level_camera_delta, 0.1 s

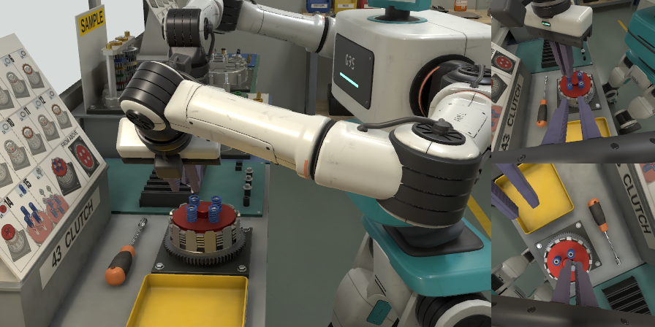R -94 401 937, 1 100 1, -78 0 63, 9. L -92 353 808, 4 71 70, 100 0 -5, 20. Base. Camera 549, 0 37 93, 100 0 0

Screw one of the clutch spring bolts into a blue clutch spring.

R498513486499495501497 L500500500500500500500
